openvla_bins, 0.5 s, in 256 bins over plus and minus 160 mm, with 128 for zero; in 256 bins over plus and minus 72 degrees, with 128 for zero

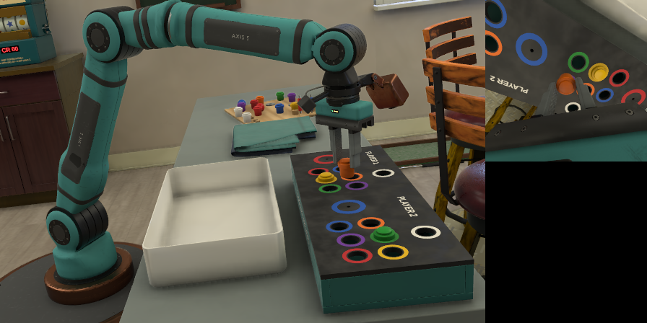R 210 -4 1063, 12 94 32, -63 -18 76, 34. Base. Camera 1238, -12 -94 -32

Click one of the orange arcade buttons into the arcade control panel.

134 162 41 127 126 127 0 128 128 128
